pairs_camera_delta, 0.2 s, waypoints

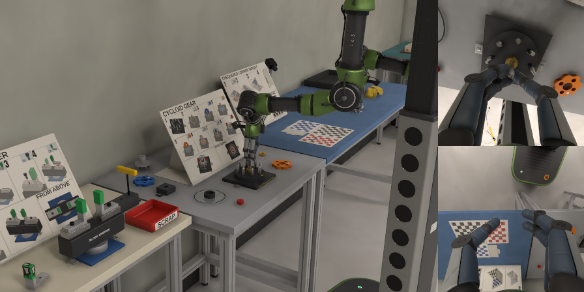R 577 -163 2319, 0 94 34, -49 30 -82, 36, tips 0 -27 146, 12 26 146, -12 26 146. L 124 40 2099, -4 94 35, 41 -30 86, 0, tips 0 9 145, 12 -9 147, -12 -3 145. Base. Camera 856, 0 -94 -35

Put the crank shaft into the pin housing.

R: position x=+0 y=+0 z=+0 grip=+1 thumb thumb_x=+0 thumb_y=+0 thumb_z=-1 index index_x=+0 index_y=+0 index_z=+0 middle middle_x=+0 middle_y=+0 middle_z=+0 | L: position x=+0 y=+2 z=+1 thumb thumb_x=+0 thumb_y=-5 thumb_z=-2 index index_x=+0 index_y=+9 index_z=-4 middle middle_x=+0 middle_y=+1 middle_z=+0
